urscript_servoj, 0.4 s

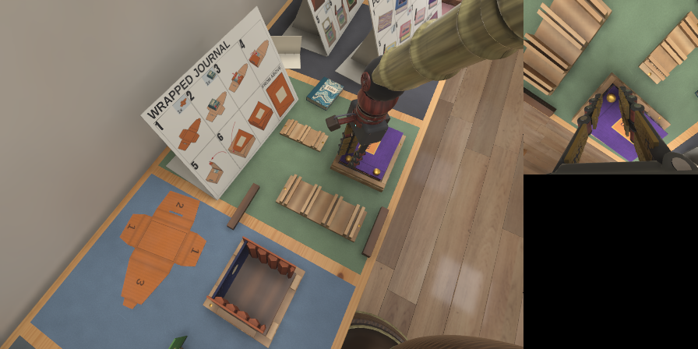R joints 41 36 37 76 0 31 87, 488 -405 62, 0 0 -100, 78 -62 0, 32. Torso joints 335. Base. Camera 414 44 747, 30 -34 -89, -79 -61 -3
servoj([0.7236, 0.6249, 0.6407, 1.3307, -0.0087, 0.5418, 1.5253])
rq_move(193)
set_torso([0.335])
set_base([0.000, 0.000, 0.0000])

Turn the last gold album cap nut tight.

servoj([0.7290, 0.4876, 0.6603, 1.4339, 0.0096, 0.5026, 1.5049])
rq_move(116)
set_base([0.000, 0.000, 0.0002])
